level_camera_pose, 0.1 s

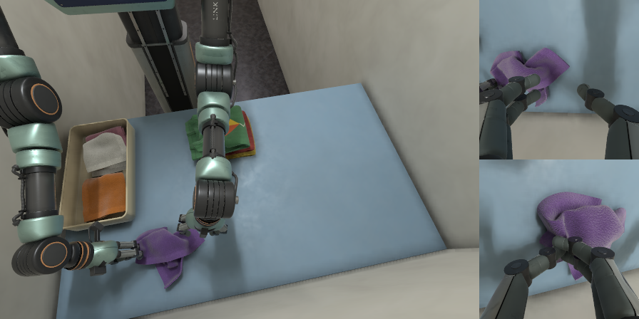R -302 704 11, 38 92 3, 85 -36 38, 0, tips 0 0 143, 12 0 143, -12 9 147. L -105 638 69, -24 96 -13, 97 23 -11, 48, tips 0 33 146, 12 -32 147, -12 -32 147. Base. Camera 760, 0 92 40, 100 0 0
R425676253538592503585464538000t500500500i500500500m500500500 L474660267476596487597523489048t500500500i500500500m500500500 B500500500

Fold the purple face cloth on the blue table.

R425676253538592503585464538001t500524483i500487492m500475487 L470664265474596489596526499047
